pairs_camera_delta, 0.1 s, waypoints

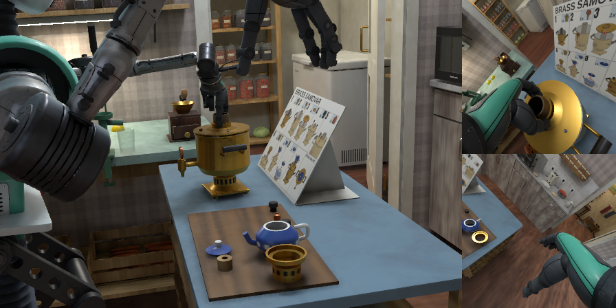R 69 -123 746, 6 96 26, 90 -16 39, 96, tips 15 -12 123, 21 106 124, 4 106 125, -13 107 122, -28 104 102. L -28 -98 1629, 5 96 26, -11 26 -96, 50, tips 15 -14 124, 24 -79 125, 6 -80 125, -10 -43 56, -22 -41 51. Base. Camera 546, -5 -96 -26

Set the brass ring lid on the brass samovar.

R: position x=+0 y=+0 z=+0 rotation rx=-0.2 ry=+0.4 rz=+0.4 | L: position x=+1 y=+3 z=+1 rotation rx=+0.1 ry=+0.1 rz=+0.0 grip=-14 thumb thumb_x=+2 thumb_y=-22 thumb_z=-4 index index_x=-1 index_y=+12 index_z=-2 middle middle_x=+0 middle_y=+10 middle_z=-2 ring ring_x=+0 ring_y=+0 ring_z=+0 little little_x=+1 little_y=+1 little_z=+1 | base forward=+0 left=-1 turn_left=+0.0
